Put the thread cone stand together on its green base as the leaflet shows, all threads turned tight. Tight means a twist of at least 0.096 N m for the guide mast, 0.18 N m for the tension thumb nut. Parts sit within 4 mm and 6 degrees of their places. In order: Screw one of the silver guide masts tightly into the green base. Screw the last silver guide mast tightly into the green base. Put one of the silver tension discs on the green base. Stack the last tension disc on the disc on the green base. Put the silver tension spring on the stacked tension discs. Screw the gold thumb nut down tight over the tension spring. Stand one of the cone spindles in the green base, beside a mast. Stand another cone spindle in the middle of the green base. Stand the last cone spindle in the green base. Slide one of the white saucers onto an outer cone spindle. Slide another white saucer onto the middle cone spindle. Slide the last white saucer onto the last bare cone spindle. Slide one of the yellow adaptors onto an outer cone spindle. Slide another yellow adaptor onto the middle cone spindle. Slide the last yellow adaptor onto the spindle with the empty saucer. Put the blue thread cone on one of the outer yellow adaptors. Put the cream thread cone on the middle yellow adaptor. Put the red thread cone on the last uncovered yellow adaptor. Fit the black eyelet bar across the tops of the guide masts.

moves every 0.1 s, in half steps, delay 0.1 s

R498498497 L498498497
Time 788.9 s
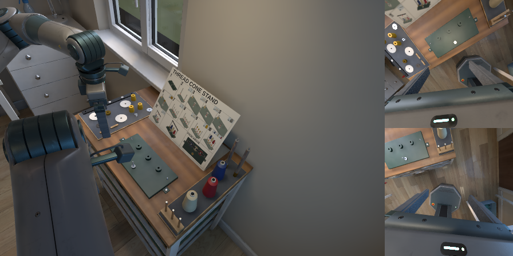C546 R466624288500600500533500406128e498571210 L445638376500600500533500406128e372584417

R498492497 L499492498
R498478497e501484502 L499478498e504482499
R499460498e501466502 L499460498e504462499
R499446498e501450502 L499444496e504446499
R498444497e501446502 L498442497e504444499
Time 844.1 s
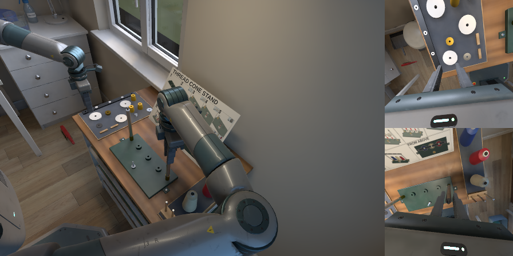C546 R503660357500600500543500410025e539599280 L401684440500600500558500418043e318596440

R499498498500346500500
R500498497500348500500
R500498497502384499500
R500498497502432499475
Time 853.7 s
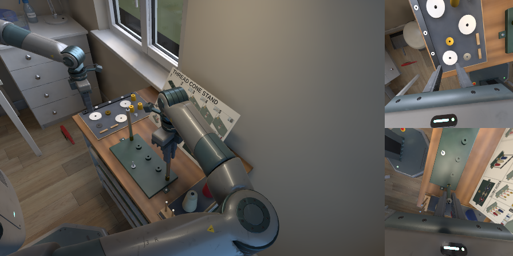C546 R503661357500600500560500580015e539599280 L401684440500600500558500418043e318596440

R498498497500364500500 L504486492
R500500497502350499500e501502502 L510476486
R500500497502348499500 L528476466
R500500497502346499500 L546484444
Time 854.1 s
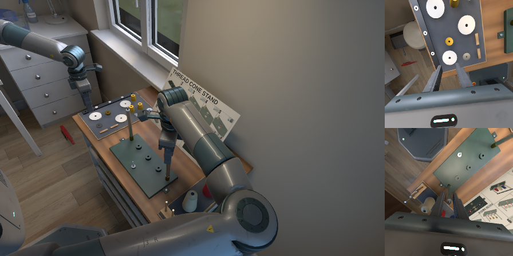C546 R503661357500600500505500600025e539599280 L402683439500600500558500418043e319596440

R500498497500346500500 L561504430
R500498497500344500500 L566524427
R500498497500344500500 L556538441
R500498497500344500500 L539544461
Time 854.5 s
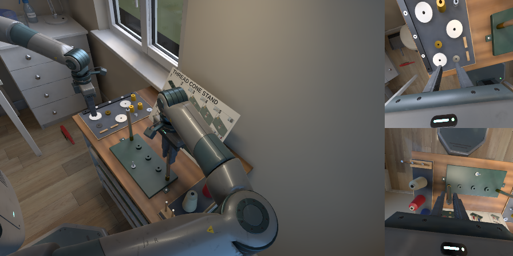C546 R503661357500600500428500569025e539599280 L410683430500600501558501418043e329595444

R500498497502346499500e500498500 L520536479
R499498498502346499500 L506522491e515504504
R499498498500346500500
R498498497500344500500
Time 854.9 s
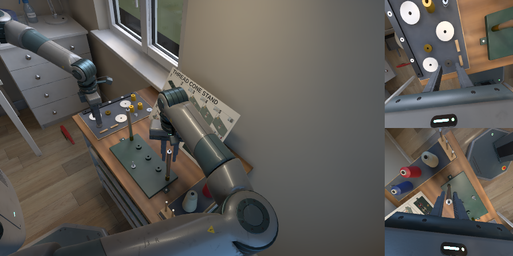C546 R503661357500600500400500491025e539599280 L415689426500600500558500418043e336597446

R500498497500344500500 L500498497500502500500
R500498497500344500500
R500498497500346500500
R500498497500346500500
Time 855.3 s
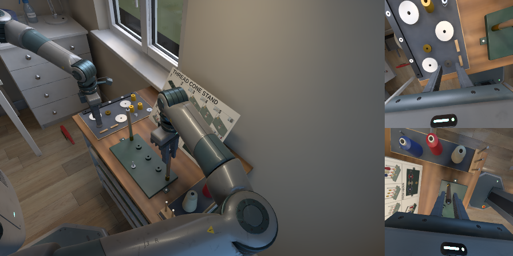C546 R503661357500600500441500419025e539600280 L415689426500600500557500418043e336597446

R500498497500346500500e500496503
R500498497502344499500
R500498497502344499500
R498498497502344499500
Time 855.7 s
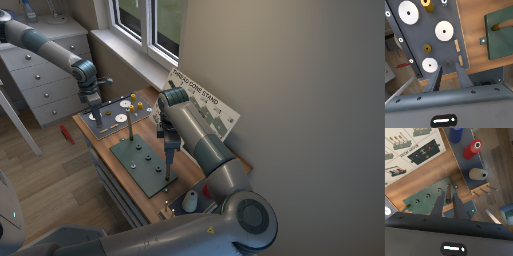C546 R503661357500600500522500403025e539600280 L415689426500600500557500418043e336597446

R498498497499346498500
R499500498499346498500
R500500497499348498500
R500498497500384500500
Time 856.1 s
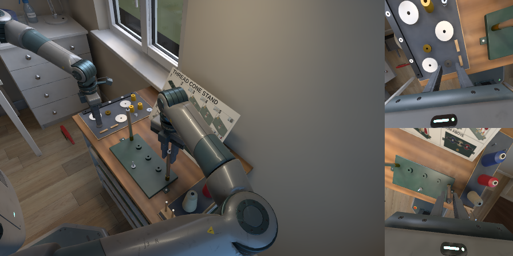C546 R503661357500600500583500444025e539600280 L415689426500600500557500418043e336597446

R500498497500432500475
R500498497500508500500
R500498497500576500500
R500498497500624500500e502494499
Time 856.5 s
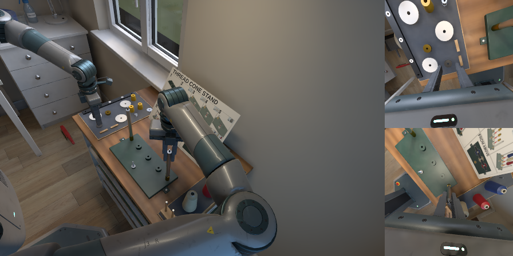C546 R503661357500600500600500500016e539601280 L415689426500600500557500418043e336597446

R500498497500646500500
R500498497500652500500
R500498497500654500500
R500498497500654500500
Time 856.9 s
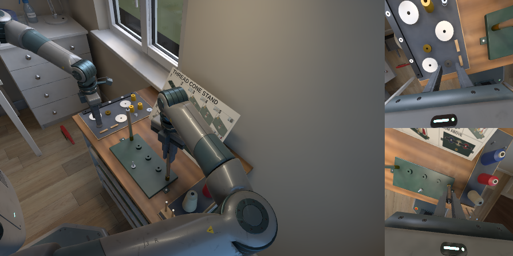C546 R503661357500600500574500433016e539600280 L415689426500600500557500418043e336597446

R500498497500654500500
R500498497500656500500
R500498497500656500500
R500498497500656500500
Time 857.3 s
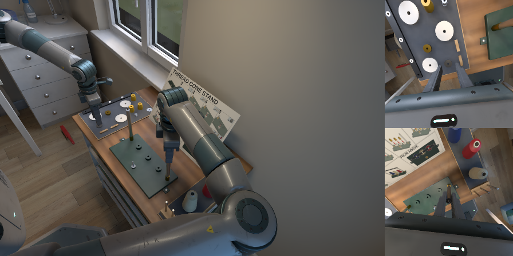C546 R503661357500600500499500400016e539600280 L415689426500600500557500418043e336597446

R499498496500654500500e500496500
R499498496500654500500
R499498496500654500500
R501498494500656500500
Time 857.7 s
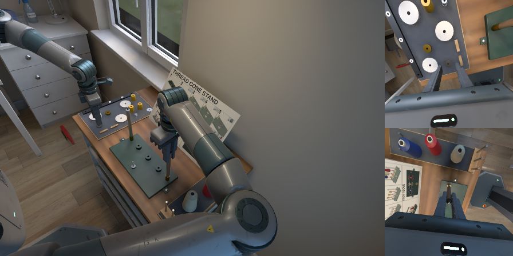C546 R503661357500600500424500435016e539600280 L415689426500600500557500418043e336596446

R499498496500656500500
R499498496500656500500
R499498496500654500500e502498499
R499498496500654500500
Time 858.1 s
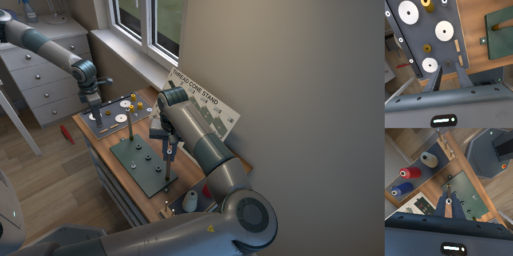C546 R503661357500600500400500505016e539600280 L415690426500600500557500418043e336596446

R499498496500654500500
R499498496500656500500
R499498496500656500500
R499498496500656500500
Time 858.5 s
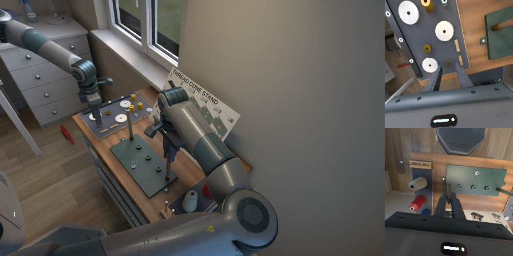C546 R503661357500600500446500584016e539599280 L415689426500600500557500418043e336597446

R499498496500654500500e498494501
R499498496500654500500
R499498496500626500500
R499498496500580500500
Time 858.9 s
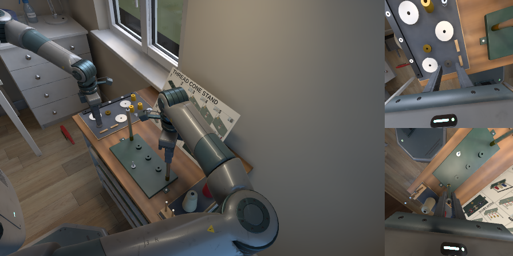C546 R503661357500600500528500596016e539599280 L415689426500600500557500418043e336596446

hold
hold
hold
hold
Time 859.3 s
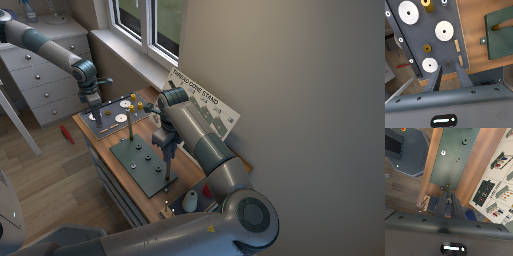C546 R503661357500600500559500581016e539598280 L415689426500600500557500418043e336596446

R498498497500454500510
R498498497500406500500 L500500497
R499498498500366500500 L499512498
R500500497502350499500 L498530501
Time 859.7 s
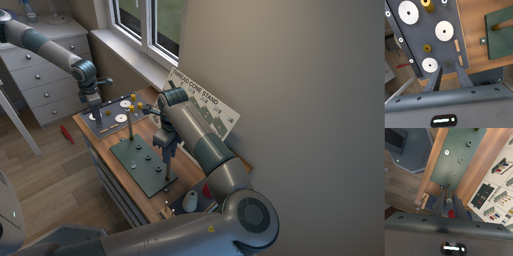C546 R503661357500600500544500590026e539599280 L415689426500600500557500418043e336596446

R502500499502346499500 L497544502
R500498497502344499500 L498552501
R499498498500346500500e500498503 L497544500
R499498498500346500500 L499528498
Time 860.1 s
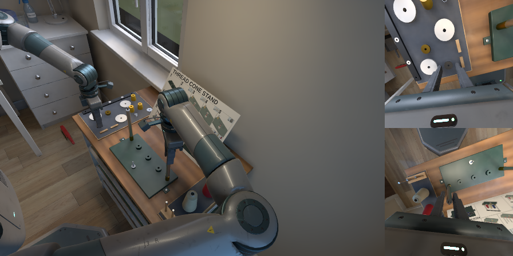C546 R503661357500600500463500593026e539600280 L415695426500600500557500418043e337599446

R499498498500346500500
R500498497502344499500
R500498497502344499500 L500498497502500499460
R500498497500344500500 L500498497502500499460
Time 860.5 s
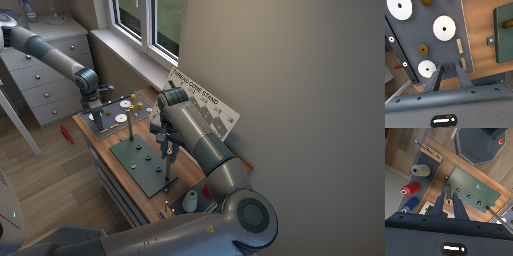C546 R503661357500600500410500543026e539599280 L414699426500600500557500418043e338601446

R499498498500346500500 L499498498500500500468
R499498498500346500500e500498503 L499498498500500500500
R498498497500346500500
R499498496500344500500
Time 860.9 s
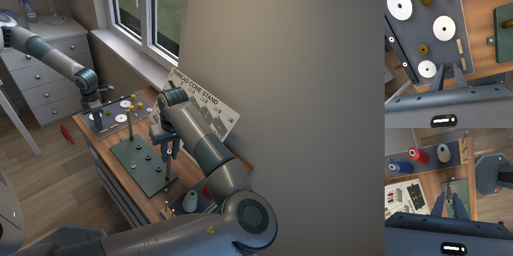C546 R503661357500600500413500451026e539600280 L414699426500600500557500418027e338601446

R500498497500344500500
R500498497500344500500
R500500497502346499500
R500500497502346499500
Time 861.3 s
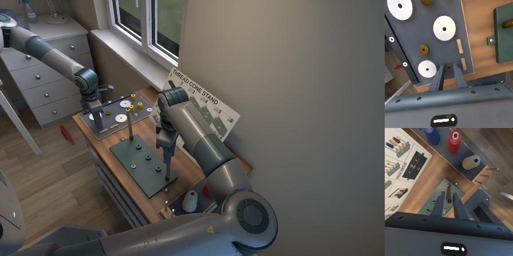C546 R503661357500600500480500402026e539600280 L414699426500600500557500418027e338601446

R500500497502346499500
R500498497499344498500e500496503
R498498497499344498500
R498498497499344498500
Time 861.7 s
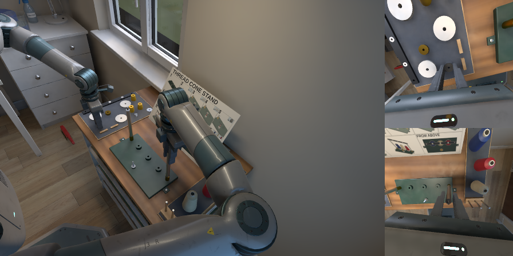C546 R503661357500600501561501421026e539601280 L414699426500600500557500418027e338601446

R499498498500348500500
R500498497500384500500
R500498497500434500475
R500498497500508500500
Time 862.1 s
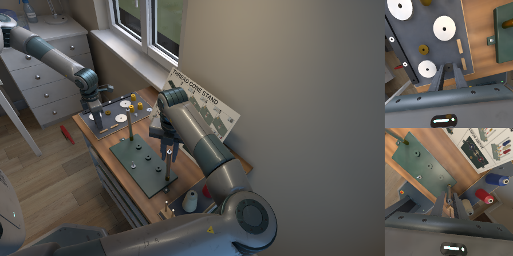C546 R503661357500600500600500490026e539600280 L414699426500600500557500418027e338601446

R500498497500576500500
R500498497500622500500
R500498497500646500500e500494503
R500498497500652500500
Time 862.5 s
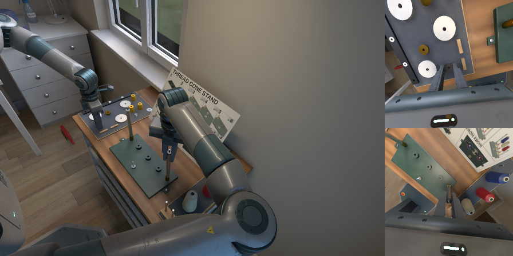C546 R503661357500600500598500478016e539601280 L414699426500600500557500418027e338601446

R500498497500654500500
R500498497500654500500
R500498497500654500500
R500498497500656500500
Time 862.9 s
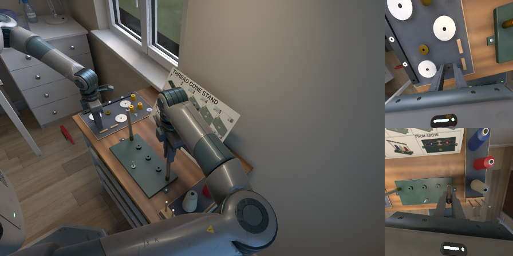C546 R503661357500600500540500409016e539600280 L414699426500600500557500418027e338601446

R500498497500656500500
R500498497500656500500
R500498497500654500500
R500498497500654500500e502494499
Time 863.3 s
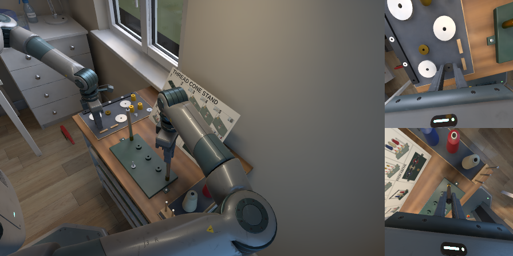C546 R503661357500600500457500410016e539600280 L414699426500600500557500418027e338601446

R499498496500654500500
R499498496502654499500
R499498496500654500500
R500498497500656500500
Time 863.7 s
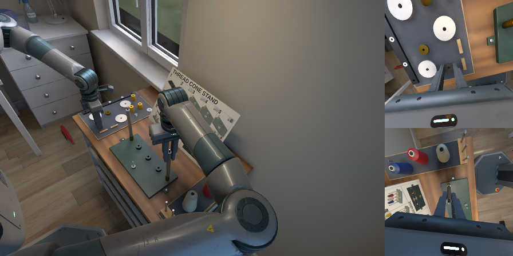C546 R503661357500600500404500472016e539599280 L414699426500600500557500418027e338601446

R499498496500656500500
R499498496500656500500
R499498496502654499500
R499498496500654500500
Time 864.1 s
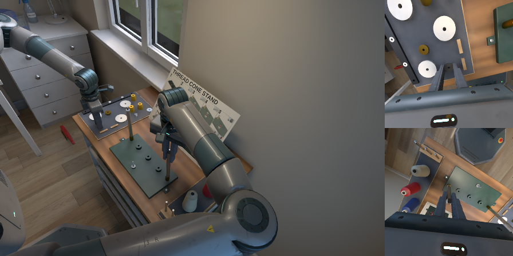C546 R503661357500600500416500554016e539600280 L414699426500600500557500418027e338601446

R499498496500654500500e501496502
R499498496500656500500
R499498496500652500500
R500498497500618500500
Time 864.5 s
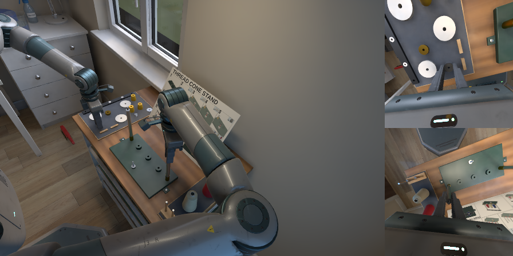C546 R503661357500600500485500599016e539599280 L414699426500600500557500418027e338601446

R502498496500572500500
hold
hold
hold
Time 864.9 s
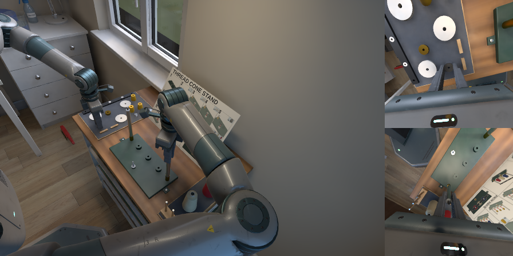C546 R503661357500600500535500594016e539599280 L414699426500600500557500418027e338601446

hold
R500498497500500500517 L502474496
R500492497 L506450491
R499470498 L520422479500498500500
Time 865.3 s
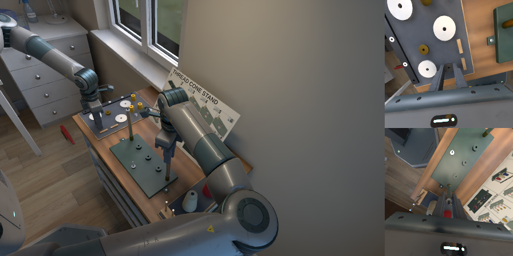C546 R503661357500600500536500593033e539599280 L414699426500600500557500418027e338600446

R498442497 L536410460500496500500e536458506
R499402496 L561414438500494500500
R501372492500496500500 L583430416500494500500
R508364477500472500500 L599452397500494500500
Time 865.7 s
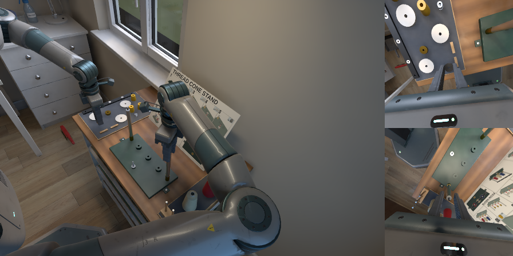C546 R503654357500600500536500593033e539595280 L419686422501600501559500419027e341595447

R516378460500444500490e502424467 L605468385500492500500e666478501
R523418435500416500500e509452440 L605480378500492500500e678482493
R529460416500398500500e515466416 L604488374500492500500e678488483
R530502406500386500500e518494407 L603494372499492498500e675496471
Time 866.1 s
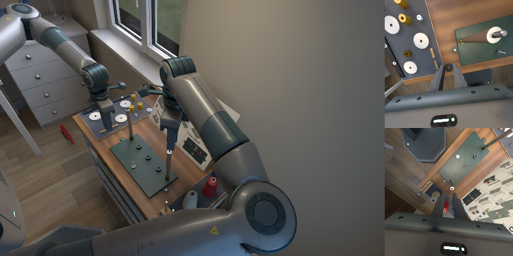C546 R505635352500600500514500599023e539583276 L435680405500600501562501422027e366591448

R528530407500380500500e518514407 L602500373497492500500e671504459
R523546414500376500500 L603504375499492498500e669508448
R518554421500376500500 L599506380499494498500e660512440
R516558425499374498500 L589512397499494498500e635516442
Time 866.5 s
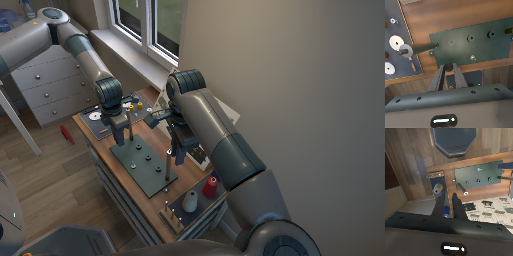C546 R510637338500600501452499587023e542584261 L452680385500600501565501424027e394590442

R515560426499374498500 L575518416
R513562428499374498500 L550526446
R513564428500374500500 L528530471
R513566428500374500500 L512522489
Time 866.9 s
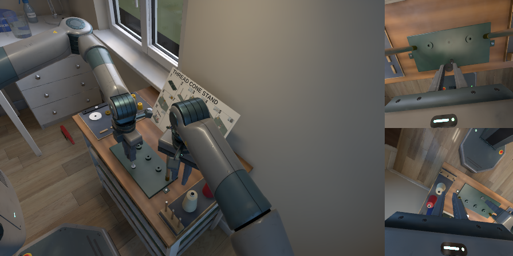C546 R513647326500600501407500536023e543592248 L465683370499600500567501426027e413593433

R513572428500376500500 L502514496
R512580430499380498500e491548421
R513588435499388498500e489542428
R508584453499412498500e489542446
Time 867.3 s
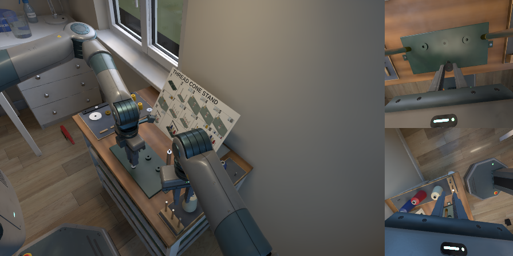C546 R515657316500600501403500477023e543601235 L467686369500600500567500426027e415595432

R504572471500440500500e492536467
R499546488500468500500
hold
hold
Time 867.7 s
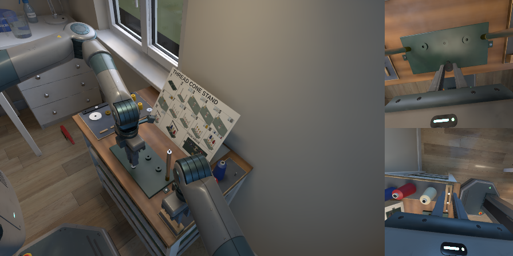C546 R517671309500600501425500434023e541606227 L467686369500600500567500426027e415595432

R497500500500498500500
R497498500
hold
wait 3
R496496505 L497498502
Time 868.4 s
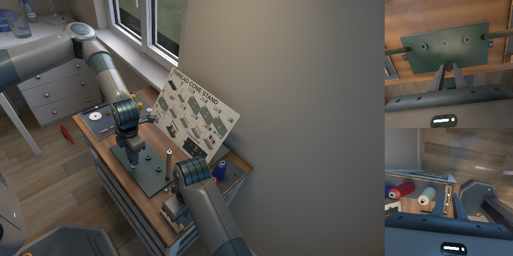C546 R516672308500600500427500432023e541607227 L467686369500600500567500426027e415595432

hold
hold
hold
hold
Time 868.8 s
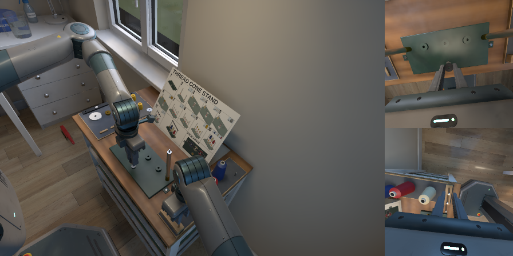C546 R516672309500600500426500432023e541607228 L467686369500600500567500426027e415595432

hold
L496504501
L496508501
L496512501
L496512501
L498512501
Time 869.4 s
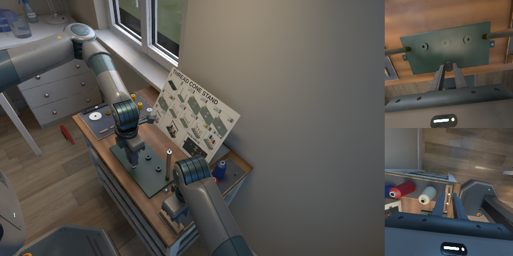C546 R516672309500600501426500432023e541607228 L466687369500600500567500426027e415596433

L498512501
L497512500
L497512500
L497514500
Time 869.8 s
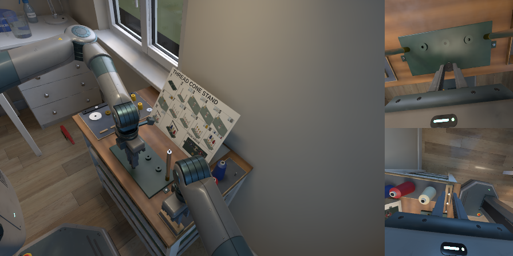C546 R516672309500600501426500432023e541607228 L466689369500600500567500426027e415598433

L497514500
L497514500
L497512500
L498512501
